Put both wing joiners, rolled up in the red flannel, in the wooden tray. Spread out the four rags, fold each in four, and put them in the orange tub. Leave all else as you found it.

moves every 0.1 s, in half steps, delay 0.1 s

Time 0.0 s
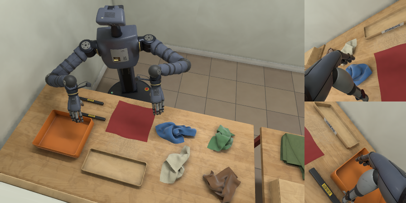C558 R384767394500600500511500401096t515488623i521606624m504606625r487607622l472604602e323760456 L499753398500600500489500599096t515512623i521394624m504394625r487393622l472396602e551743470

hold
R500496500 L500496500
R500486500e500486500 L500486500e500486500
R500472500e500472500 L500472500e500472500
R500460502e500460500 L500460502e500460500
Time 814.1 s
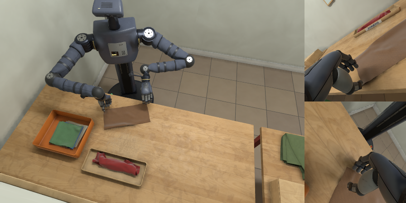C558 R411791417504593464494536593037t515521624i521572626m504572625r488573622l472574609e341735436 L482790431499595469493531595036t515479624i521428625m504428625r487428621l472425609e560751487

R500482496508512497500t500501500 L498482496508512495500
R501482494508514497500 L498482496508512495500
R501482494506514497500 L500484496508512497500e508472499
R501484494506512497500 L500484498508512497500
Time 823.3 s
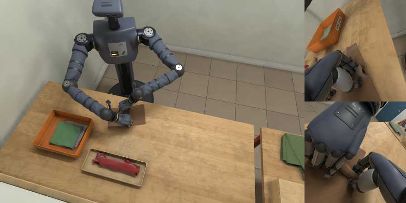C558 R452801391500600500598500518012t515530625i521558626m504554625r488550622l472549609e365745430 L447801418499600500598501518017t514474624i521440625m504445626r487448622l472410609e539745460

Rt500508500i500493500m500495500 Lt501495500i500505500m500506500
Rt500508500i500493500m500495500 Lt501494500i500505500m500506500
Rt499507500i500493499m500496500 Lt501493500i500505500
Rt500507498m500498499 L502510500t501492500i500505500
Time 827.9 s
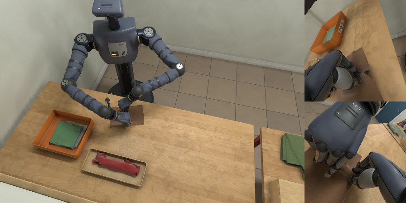C558 R451793391500600500598500518000t515536626i522551626m504550627r488547621l472549609e364742429 L448793418500600500598500518001t514468625i520453624m504452626r487453622l472410609e540742460

R500462500 L500460500
R500462500500502502500 L500462500
R502460498 L500462498
R502460498e502472496 L500460498
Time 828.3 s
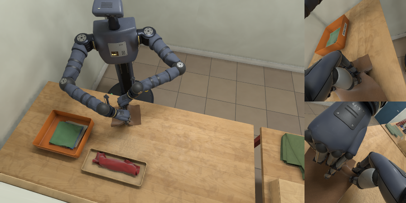C558 R451785391500600500599500517000t515536626i522551626m504550627r488547621l472549609e364738428 L448785418500600500598500518001t514468625i520453624m504452626r487453622l472410609e540739459

R500462498 L500460498502502500500
R500462496 L500462498e497472494
R502462496 L500462498e500472496
R502460496500502500500 L502460496e498480496
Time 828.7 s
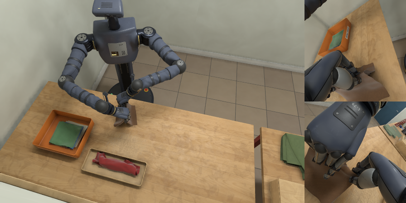C558 R452776390500600500599500517000t515536626i522551626m504550627r488547621l472549609e364733428 L448776417500600501599500517001t514468625i520453624m504452626r487453622l472410609e540734459

R500462496 L502462496
R500462496 L500462496500502500500
R501462494 L499462494
R503462492500502500500 L503462494500502500500
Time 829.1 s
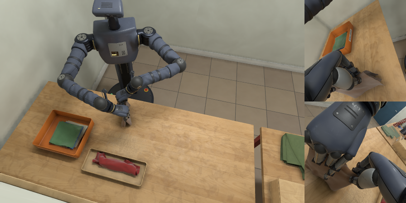C558 R452768389500600500599500516000t515536626i522551626m504550627r488547621l472549609e365729427 L448768416500600501599500516001t514468625i520453624m504452626r487453622l472410609e540730458

R503462490 L505462492
R503462488500502500500 L505462490500502500500
R505464486500502500500 L507464485
R507466483500502500500 L507466485500502500500
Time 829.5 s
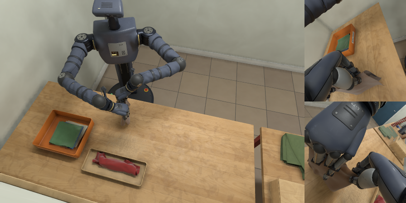C558 R452760387500600500599500515000t515536626i522551626m504549627r488547621l472549609e367725427 L449760414500600500599500515001t514468625i520453624m504452626r487453622l472410609e539727457

R506468481500504500500 L509466483500504500500
R506468481 L510466481
R506466479e522474500 L510466481500502500500e490480497
R508466481500502500500 L511468483500502500500e494478497
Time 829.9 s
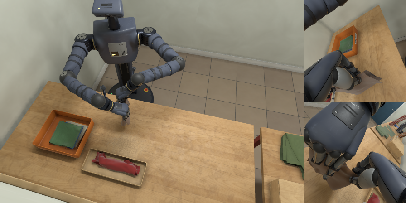C558 R454752383500600501599500513000t515536626i522551626m504549627r488547621l472549609e372721426 L451752410499600500599500513001t514468625i520453624m504452626r487453622l472410609e537724456

R508466481498504500500 L511468483500504498500
R508468481498504500500 L508468481
R506468479500504500500 L508468481500502500500
R506472481 L509470483500502500500
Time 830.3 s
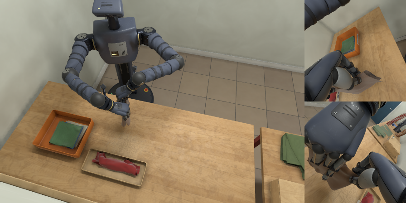C558 R456745378500600500599500510000t515536626i522551626m504549627r488547621l472549609e377716427 L453745406500600500599500511001t514468625i520453624m504452626r487453622l472410609e535720455

R505474484500502500500 L509474487500502500500
R505478488498502500500 L507480489500502500500
R503484492 L503486492500502500500
hold
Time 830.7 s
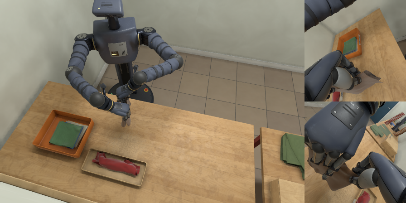C558 R457740375500600500600500509000t515536626i522551626m504549627r488547621l472549609e383713427 L455740403500600500600500509001t514468625i520453624m504452626r487453622l472410609e533717454

L500498500
R500500500
hold
hold
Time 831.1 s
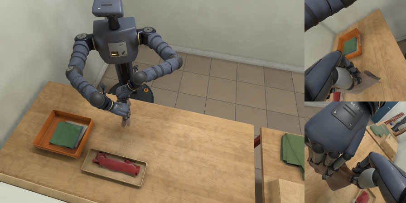C558 R457740375500600500600500509000t515536626i522551626m504549627r488547621l472549609e384712427 L455740403500600501600500509001t514468625i520453625m504452626r487453622l472410609e532717453

hold
hold
hold
hold
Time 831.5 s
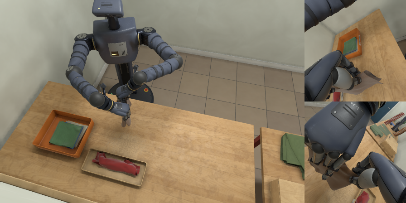C558 R457740375500600500600500509000t515536626i522551626m504549627r488547621l472549609e384712427 L455740403500600500600500509001t514468625i520453625m504452626r487453622l472410609e532717453

hold
hold
B500500499
B504500492
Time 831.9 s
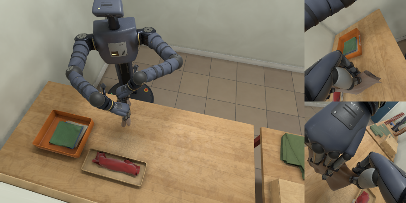C558 R457740375500600500600500509000t515536626i522551626m504549627r488547621l472549609e384712427 L455740403500600500600500509001t514468625i520453625m504452626r487453622l472410609e533717453

B511500478
R496502496 B519499462
L493502493 B525499449
R491504493 B530498439
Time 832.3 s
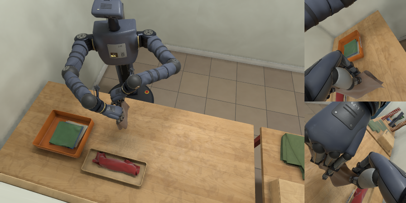C558 R445739368499600499600501500000t515536626i522551626m504549627r488547621l472549609e378712426 L445740396500600500600500501001t514468625i520453625m504452626r487453622l472410609e528717443

B533498432
R498498500500502500500 B535498429
R498498502 B535498430
B533498433
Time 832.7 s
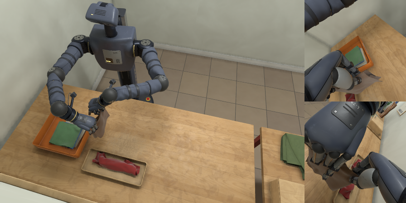C558 R411740354500600500598500480000t515536626i522551626m504549627r488547621l472549609e358712425 L417740382500600501598500481001t514468625i520453625m504452626r487453622l472410609e509717412

L498500502 B529498441
R500498502 B524499453
B517499467
R508496503500498500500 L508498503 B509500482
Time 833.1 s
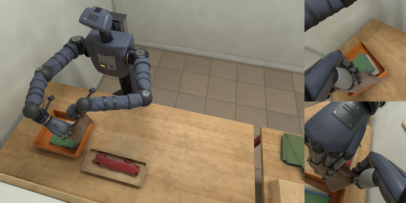C558 R382740348500600500593500464000t515536626i522551626m504549626r488547621l472549609e340712427 L392740374501600501594500465001t515468625i520453625m504452626r487453622l472410609e486717388

hold
R506498501
L504498502
hold
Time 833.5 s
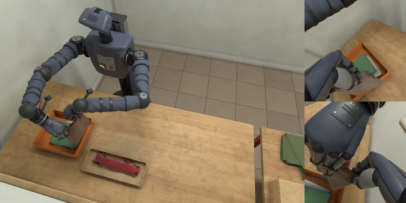C558 R380740348500600500593500463000t515536626i522551626m504549626r488547621l472549609e338712428 L390740374500600500593500463001t515468625i520453625m504452626r487453622l472410609e482717384

hold
hold
hold
hold
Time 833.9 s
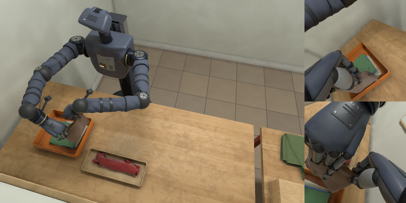C558 R379740348500600500593500463000t515536626i522551626m504549626r488547621l472549609e338712428 L390740374500600500593500463001t515468625i520452625m504452626r487453622l472410609e482717384

hold
hold
hold
hold
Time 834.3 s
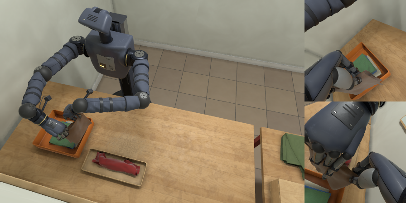C558 R379740348500600500593500463000t515536626i522551626m504549626r488547621l472549609e338712428 L390740374500600500593500463001t515468625i520452625m504452626r487453622l472410609e482717384

hold
hold
hold
hold
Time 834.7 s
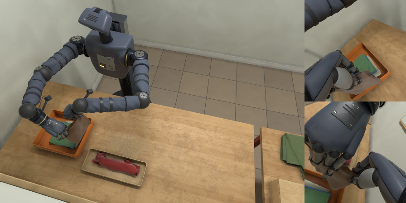C558 R379740348500600500593500463000t515536626i522551626m504549626r488547621l472549609e338712428 L390740374500600500593500463001t515468625i520452625m504452626r487453622l472410609e482717384

hold
hold
hold
hold
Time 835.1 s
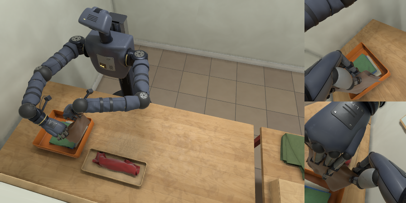C558 R379740348500600500593500463000t515536626i522551626m504549626r488547621l472549609e338712428 L390740374500600500593500463001t515468625i520452625m504452626r487453622l472410609e482717384

hold
hold
hold
hold
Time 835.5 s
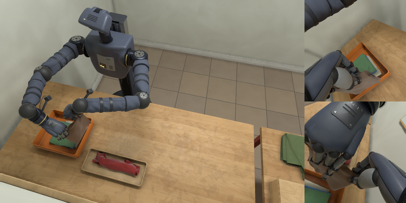C558 R379740348500600500593500463000t515536626i522551626m504549626r488547621l472549609e338712428 L390740374500600500593500463001t515468625i520452625m504452626r487453622l472410609e482717384

hold
hold
hold
hold
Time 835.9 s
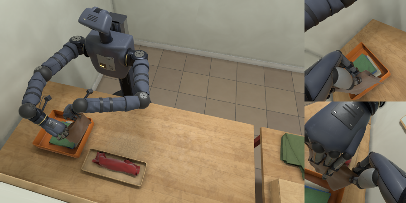C558 R379740348500600500593500463000t515536626i522551626m504549626r488547621l472549609e338712428 L390740374500600500593500463001t515468625i520452625m504452626r487453622l472410609e482717384

R498504502500498500500 L492502503500498500500
R494508505500494500500 L484506505500496500500
R493512507500490500500 L479510508500492500500
R493512507500490500500 L475512510500492500500
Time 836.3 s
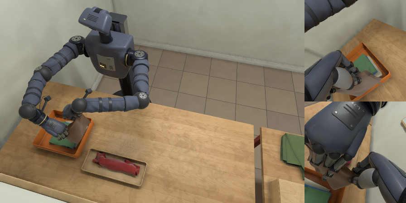C558 R379741349500600500594500465000t515536626i522551626m504549627r488547621l472549609e338713428 L388741374500600501594500465001t515468625i520452625m504452626r487453622l472410609e481717384

R493514507500488500500 L471512513500490500500
R491516509500488500500 L471512513498490500500
R491522509500488500500 L469512511498490500500
R491528507500490500500 L471514511500490500500
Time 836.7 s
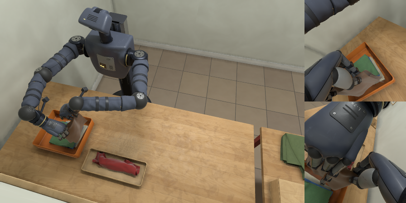C558 R377744350500600500596500473000t515536626i522551626m504549627r488547621l472549609e337715428 L382743377500600500596500472001t515468625i520452625m504452626r487453621l472410609e478718384

R494532505500494500500 L475520510500492500500
R498534502 L479524508500494500500
R500534500 L486530505500496502500
R498534500 L494532503e506508499
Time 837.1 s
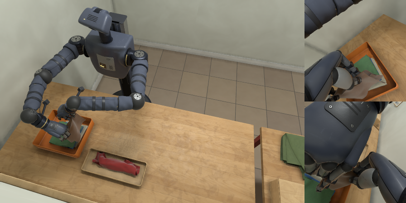C558 R376751351500600500597500477000t515536626i522551626m504549627r488547621l472549609e336719428 L377748379500600500597500477001t515468625i520452625m504452626r487453621l472410609e475719384

R490532503 L498534500e506510499
R482530504 L496532500
R474526504 L490534503
R474520504 L484532505
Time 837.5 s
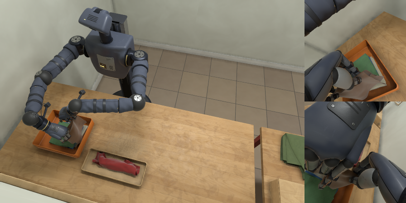C558 R373758351500600500597500477000t515536626i522551626m504549627r488547621l472549609e333723429 L376755379500600500597500478001t515468625i520452625m504452626r487453621l472410609e475722384

R472520506500500498500 L482528506
R470520507e479508512 L478524506498500498500
R470518507e481502512 L474524506
R468516507500500498500 L472524506500500496500
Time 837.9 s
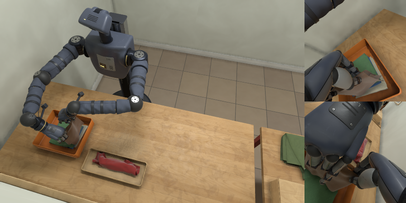C558 R367763353501600500597499477000t515536626i522551626m504549627r488547621l472549609e329726431 L371761380501600500597499477001t515468625i520452625m504452626r487453621l472410609e472724384

R470520507 L474524506500500496500
R470520507500500498500 L474522506498500496500
R472522506 L474522506498500496500
R474522506500500498500 L476524506500500496500
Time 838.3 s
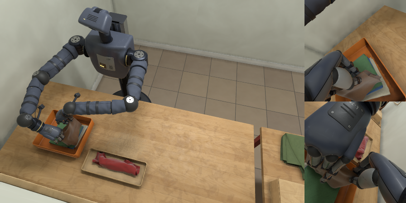C558 R361767354502600500597498477000t515536626i522551626m504549627r488547621l472549609e326728433 L366767381504600499597496477001t515468625i520452625m504452626r487453621l472410609e466726384

R474524506500500498500 L477526508500500496500
R474524506500500498500 L476526506500500496500
R474524506498500498500 L476526506498500496500
R474526506498500496500 L478526506498500496500
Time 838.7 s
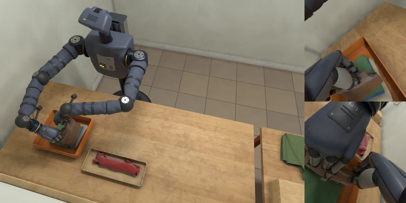C558 R355772355504600499597496477000t515536626i522551626m504549627r488547621l472549609e323731435 L361772382507600499597493477001t515468625i520452625m504452626r487453621l472410609e459728385

R476526506 L478526506
R478526504500500498500 L478526506500500496500
R478528504 L478526506
R478526506500500498500 L478526506498500496500
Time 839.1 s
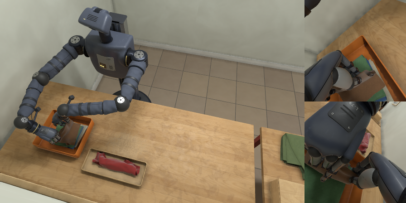C558 R350778356506600498597494477000t515536626i522551626m504549627r488547621l472549609e321734437 L356778383510599498597490477001t515468625i520452625m504452626r487453621l472410609e453730387

R478526506 L478528506
R478528506500500498500 L480528506500500498500
R480530504 L482530506500500496500e475506510
R482528504500500498500 L482528506
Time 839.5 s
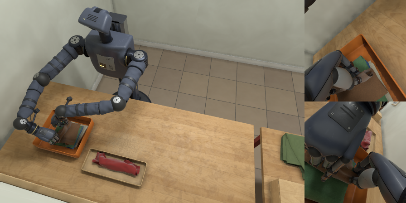C558 R345784357507600498597493477000t515536626i522551626m504549627r488547621l472549609e320738438 L352784384512599497597488477001t515468625i520452625m504452626r487453621l472410609e447732389

R484526505 L484524503498498498500
R484522505 L486524505
R488518503 L488518503500500498500
R492514501500500498500 L492512503
